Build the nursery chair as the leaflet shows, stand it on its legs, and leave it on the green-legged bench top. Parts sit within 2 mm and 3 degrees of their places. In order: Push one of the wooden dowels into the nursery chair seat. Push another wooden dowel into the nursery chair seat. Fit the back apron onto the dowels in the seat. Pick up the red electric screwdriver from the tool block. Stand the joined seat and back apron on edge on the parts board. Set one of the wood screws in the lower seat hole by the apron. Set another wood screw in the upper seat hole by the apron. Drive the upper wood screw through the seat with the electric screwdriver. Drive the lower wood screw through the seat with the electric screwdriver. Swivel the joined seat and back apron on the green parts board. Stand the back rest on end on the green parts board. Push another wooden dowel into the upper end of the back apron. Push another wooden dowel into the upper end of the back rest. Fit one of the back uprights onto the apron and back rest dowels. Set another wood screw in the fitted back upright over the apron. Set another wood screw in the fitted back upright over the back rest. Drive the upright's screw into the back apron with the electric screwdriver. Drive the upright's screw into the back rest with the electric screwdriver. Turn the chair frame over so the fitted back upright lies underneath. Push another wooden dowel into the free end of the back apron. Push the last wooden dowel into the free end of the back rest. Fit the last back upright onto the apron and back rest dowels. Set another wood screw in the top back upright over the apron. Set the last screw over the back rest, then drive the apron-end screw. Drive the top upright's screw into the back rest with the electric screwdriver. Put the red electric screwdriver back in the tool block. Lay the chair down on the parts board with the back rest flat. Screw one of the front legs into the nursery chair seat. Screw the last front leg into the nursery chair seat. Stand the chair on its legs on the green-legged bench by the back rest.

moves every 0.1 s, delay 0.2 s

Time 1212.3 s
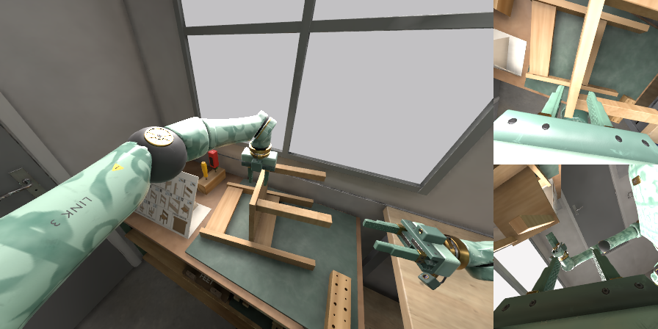C536 R573594306404501527474477406062e638550234 L509603364501600503596500472044e462537308 E503536

B501505500
B504515500
B507527500
L496500501500500500500 B510537500
L496500501 B513546501
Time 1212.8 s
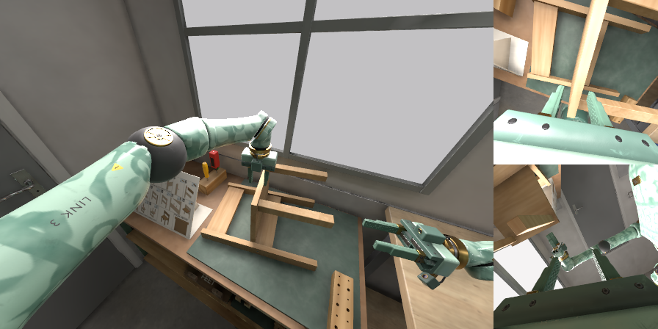C536 R573594306404500527474477406062e638551234 L509603364500600503596501472044e462537308 E503536

B515553501
B516559501
B517564501
B518567501
L498500500 B518566501
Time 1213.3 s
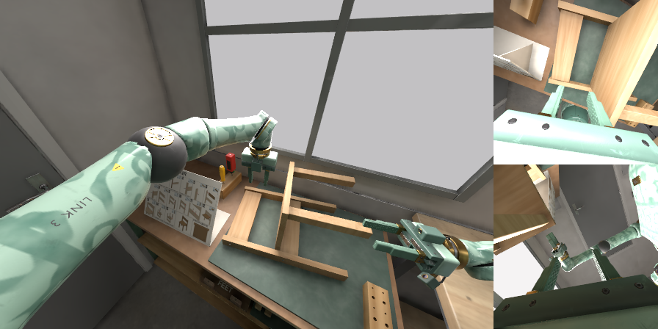C536 R573594306404500527474477406062e641551233 L509603364500600503596501472044e465537307 E503536

B518565500
B517561500
B516556501
B513549501
B511541501
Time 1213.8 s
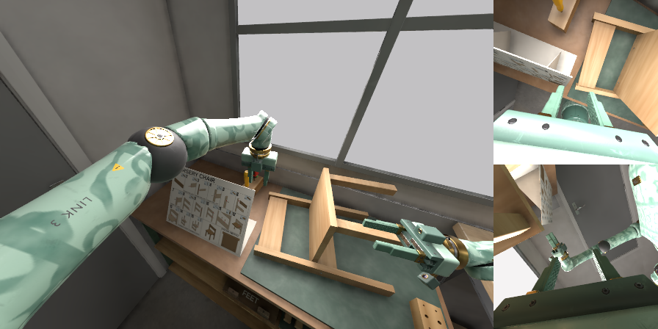C536 R573594306404501527474477406062e641551233 L509603364500600503596500472044e466537307 E503536

B508530500
B506520500
hold
hold
hold
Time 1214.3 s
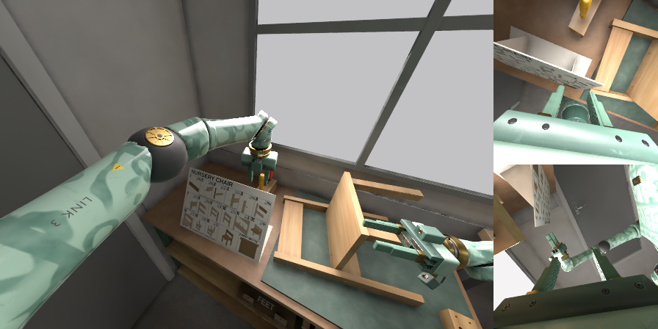C536 R573594306404501527474477406062e639551233 L509603364501600503596500472044e464537307 E503536

hold
hold
hold
hold
hold
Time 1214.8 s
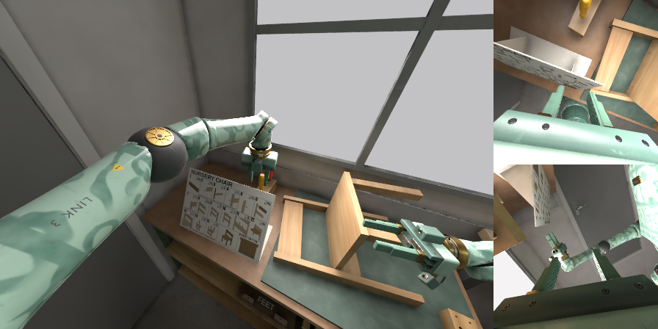C536 R573594306404501527474477406062e638551234 L509603364500600503596501472044e463537308 E503536

E498501
E483507
E455519
E422532
E399542
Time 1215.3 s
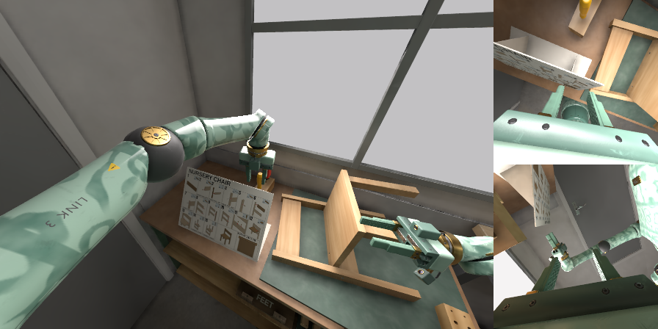C537 R571594308403501524477477405062e638550238 L505603364500600503597501475044e460537307 E502537

E394544
E411537
E443524
hold
hold
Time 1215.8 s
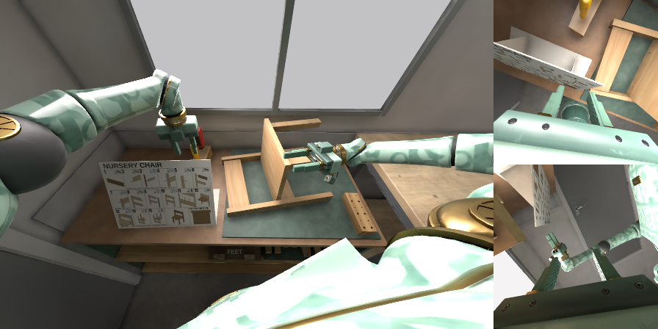C548 R526590334403501476523477405062e618546303 L442599354499600503597501522044e429533282 E474548

hold
hold
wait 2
R494494502505501498540
R486488506511502496540
R478483509518502494533
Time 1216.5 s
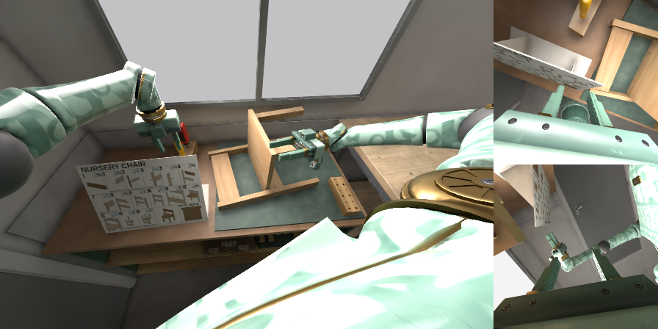C550 R520589336404501470529477407062e613546310 L434598350499600503596501528044e426532278 E471550

R472482512522502492500
R467486515524501490500
R463492517525500489500
R460498518526498489500
R460502519525498488500
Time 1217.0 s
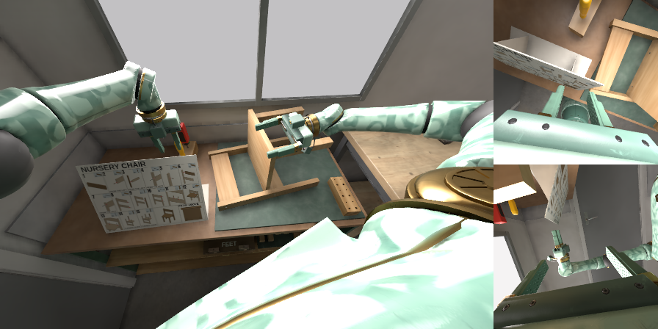C550 R508582342405520476525505403110e612544312 L434598350499600503596501528044e426532278 E471550

R459503520525498488500
R460504520525497488500
R464509519525497488500e466488526
R470517516525496487500e468486522
R481529512524494486500e472491517
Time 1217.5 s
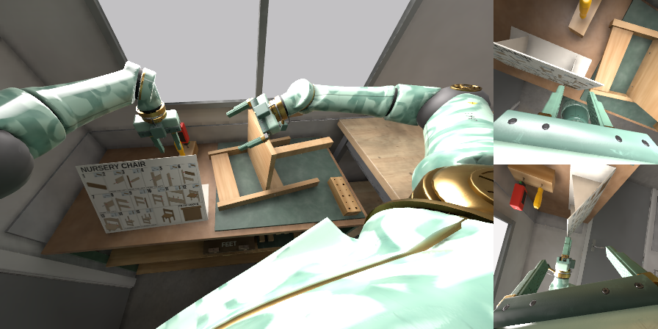C550 R487583352413547487535542416110e598545325 L434598350499600503596501528044e426532278 E471550

R491541508522492484500
R496548505520490483500
R497550503518488482500
R498550503516486481500
R498548504515486481500
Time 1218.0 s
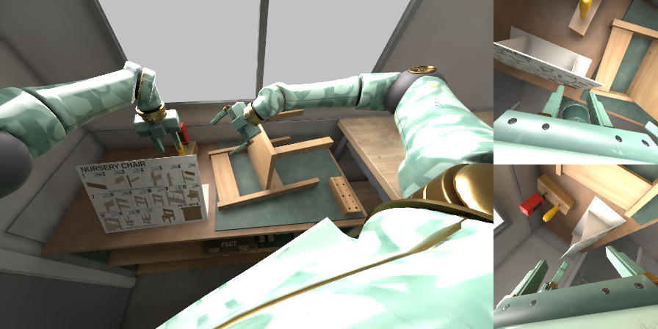C550 R477598357427569501557561444110e583541334 L434598350499600503596501528044e426532278 E471550

R498547504514486481500
R498547504515486481500
R497547504515485481500e457504506
R497547504515485482500e454506504
R498546505515486482500
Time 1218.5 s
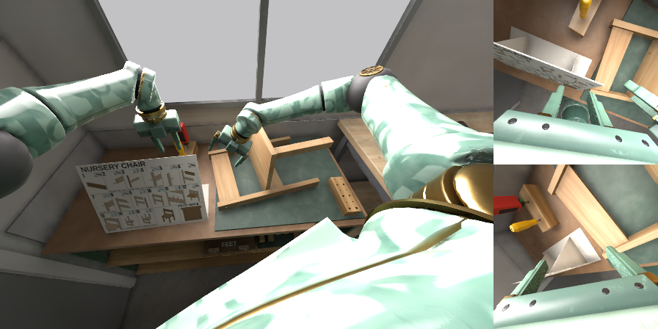C550 R476624359453588507586548480110e565543339 L434598350499600503596501528044e426532278 E471550

R498546505515486481500
R498543505515486482500
R498540504514487483500e462526490
R498532503511490486500
R498523502508493490500
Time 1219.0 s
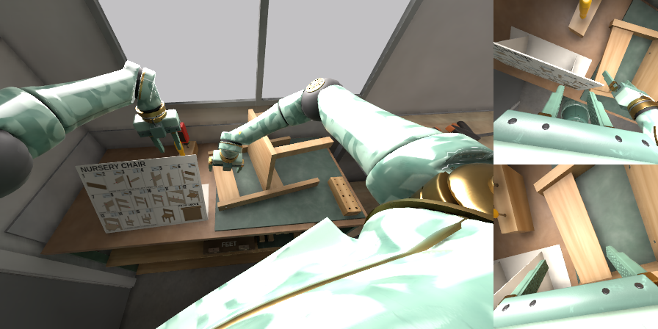C550 R474649362479595522597518514110e541549339 L434598350499600503596501528044e426532278 E471550

R500513501504496495500
R501506500502498498500e498508497
R501502500e502505499
Re501503500
hold
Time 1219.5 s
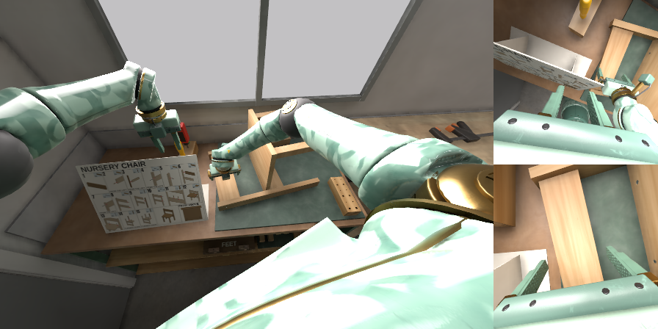C550 R473660363490594532596501528110e531558335 L434598350499600503596501528044e426532278 E471550

hold
hold
hold
R499509500500500499500
R498518501500499499500
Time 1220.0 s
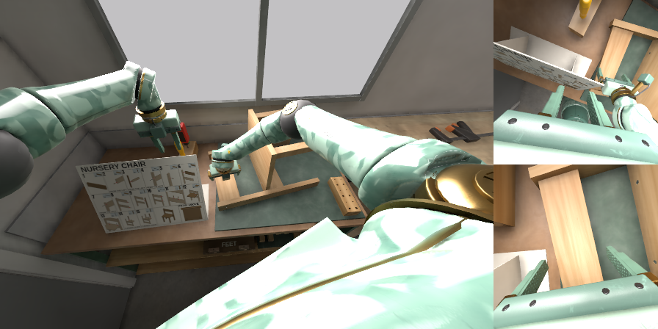C550 R473660363490594533596500528110e531559335 L434598350499600503596501528044e426532278 E471550

R498522501
R499519503
R499517504
R499516505
R499516505
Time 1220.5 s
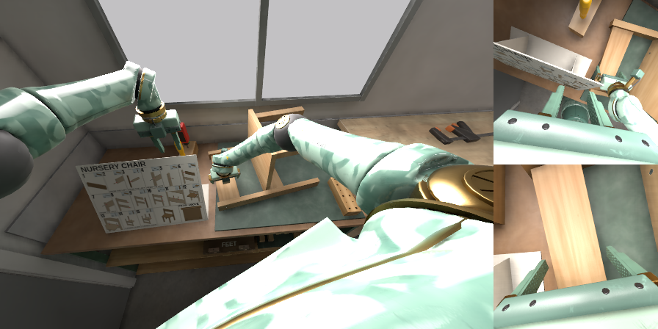C550 R473669365491594532596500529110e528566331 L434598350499600503596501528044e426532278 E471550

R499515505500500500500
R499509503
hold
hold
R501499500500500500460
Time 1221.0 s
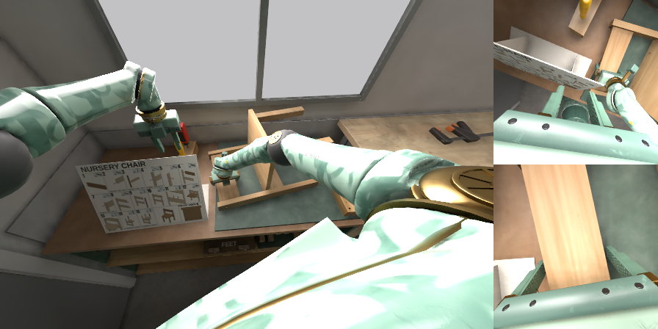C550 R472676367491594532596500529110e525573326 L434598350499600503596501528044e426532278 E471550

R500500500500500500460
R500500500500500500460
R500500500500500500490
R500500500500500500490
R500500500500500500490
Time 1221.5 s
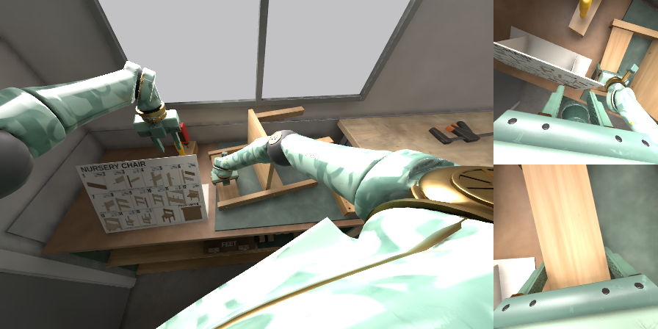C550 R472676367491594532596500529095e524574326 L434598350499600503596501528044e426532278 E471550

hold
hold
R501484501499500504500
R502467502498500508500
R503450504497501512500
R505444503497500514500
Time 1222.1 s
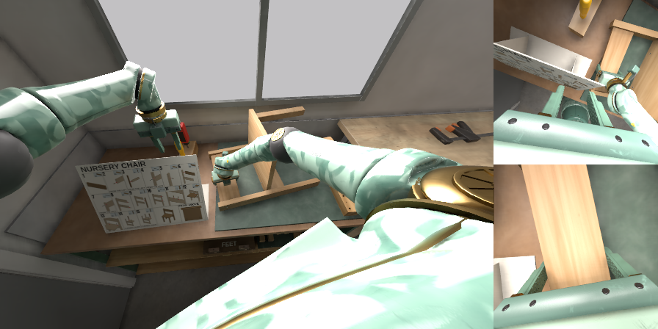C550 R473673366489594531596502529095e526572327 L435598350499600503596500528044e426532277 E471550

R508438502497500514500e546462520
R509439503497500513500e543465515
R508441504497500513500e540469510
R507444503497500512500e537474505
R503441502497501513500e536476501
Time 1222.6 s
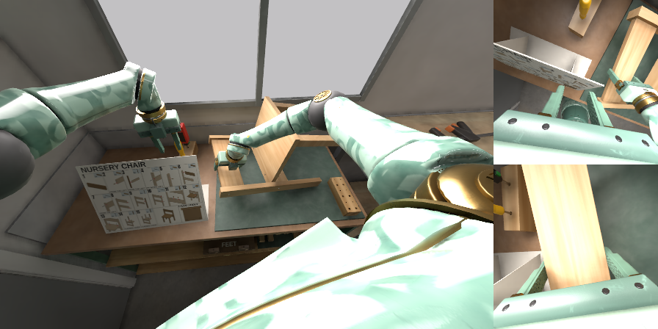C550 R476647368466591524592527528095e549555338 L434599350499600503596501528044e426532277 E471550

R499440500497500514500e532478499
R496440498497500514500e527481498
R493440498497500515500e526484496
R491441498497500515500e520486496
R490443497498500515500e519489495
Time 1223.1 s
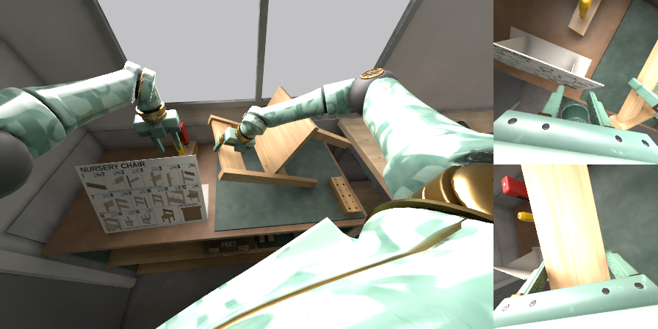C550 R478621368445582517583550524095e568544338 L434598350499600503596501528044e426532277 E471550

R490445497498500515500e517493495
R491448497498500515500e515496495
R494450498498500515500e516499494
R497451499498500515500e515500494
R502456501498500514500e516502493
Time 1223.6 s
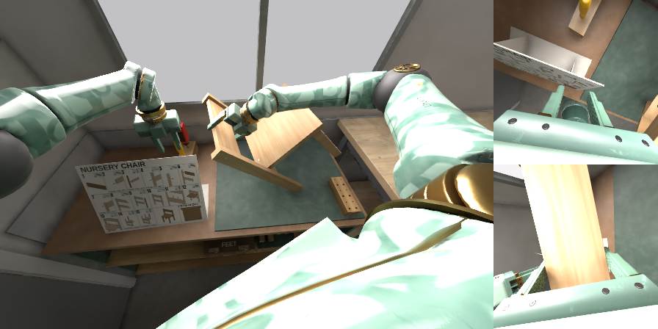C550 R474598368426566511567572518095e579541335 L434599350499600503596501528044e426532277 E471550

R507460501497500514500e516506492
R515465504497500513500e520507489
R522468506497501513500e522507487
R530472509497501512500e523508485
R536475510497501511500e524506483
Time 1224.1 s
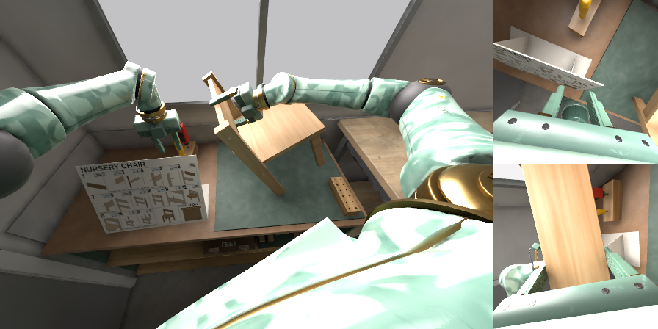C550 R478579369410542507543590512095e589545330 L434599350499600503596501528044e426532277 E471550

R539481510498500509500e522501484
R538485509498500506500
R531489507499500504500
R525491506500501502500
R522492504500500501500
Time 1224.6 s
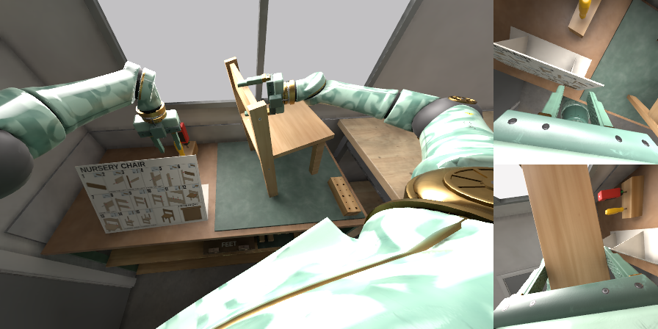C550 R496570375402519506519598505095e601550321 L434598350499600503596501528044e425532277 E471550

R523493504501499500500
R523493503501499500500
R523492503501499499500
R523491503501499499500
R523491503501499500500
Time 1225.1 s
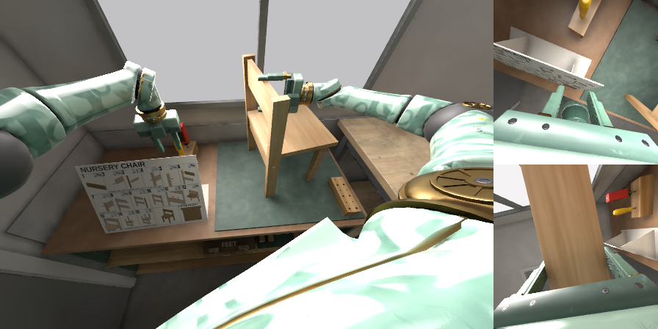C550 R509568379400505506506600500095e605551317 L434598350499600503596501528044e425532277 E471550

R523491503501500500500
R522493504500501501500
R516496503
hold
R504499501
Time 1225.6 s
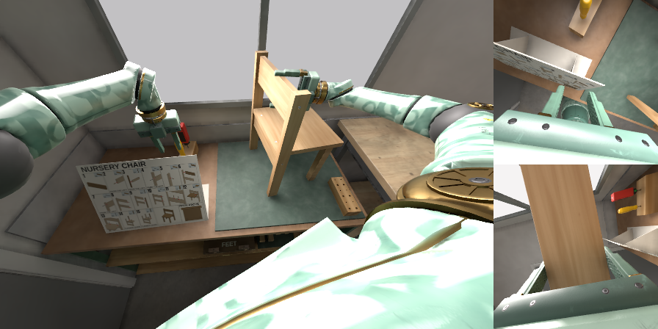C550 R520565382400499504499600499095e607550317 L434598350499600503596500528044e426532278 E471550

hold
hold
hold
hold
hold
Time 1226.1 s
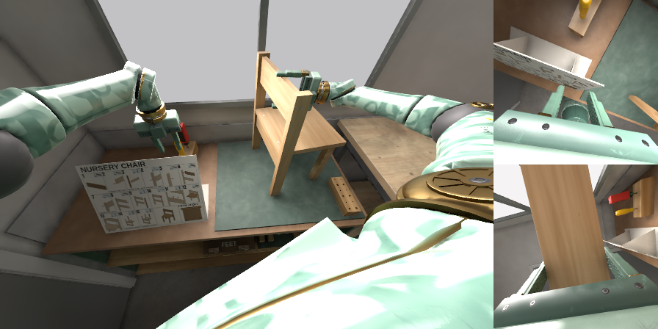C550 R521567383400501505501600499095e607550316 L434599350499600503596501528044e426532277 E471550

R499497497
R496499497
R495500497501500499500
R496499497501500499500
R498498497
hold
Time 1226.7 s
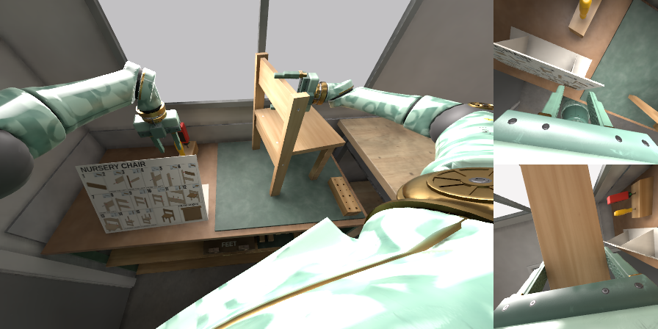C550 R519568382400502505502600500095e607550316 L434598350499600503596501528044e426532277 E471550

R501496498500500500500
hold
hold
R501496499
R500499500500500500515
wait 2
R500503499
R502502499
